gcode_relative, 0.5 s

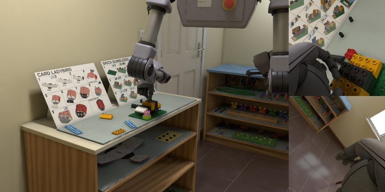R 377 -259 972, 3 -32 -95, 96 -24 11, 96, tips 15 -12 123, 26 105 124, 5 106 125, -16 106 122, -40 102 103. L 307 385 891, 0 0 -100, -74 -68 0, 6, tips 16 -32 109, 22 -61 110, 5 -43 74, -11 -40 66, -27 -38 59. Base. Camera -1306 -174 1361, 91 33 -25, 34 -94 1

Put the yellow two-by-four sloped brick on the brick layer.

T2 G91 G1 X-29.4 Y33.9 Z9.7 A0.0 B0.0 C11.4 S27.6
T2 M100 (thumb) 0.0 16.3 0.0
T2 M100 (index) 1.4 -16.7 0.3
